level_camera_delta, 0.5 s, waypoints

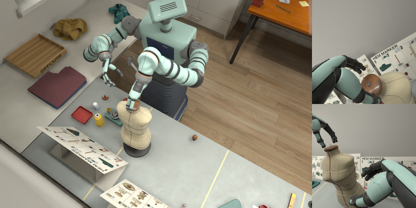R -159 876 686, 71 56 -43, -52 0 -85, 50, tips 13 8 105, 17 70 105, 3 70 105. L -71 792 508, -15 99 6, 31 -1 95, 66, tips 13 -1 105, 18 -79 106, 3 -81 105. Base. Camera 1263, 3 85 53, 100 -3 0

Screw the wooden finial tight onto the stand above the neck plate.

R501500500500500500501t500500500i500500500m500500500 L584494509508495532508t500505500i500496500m501498501 B500500500
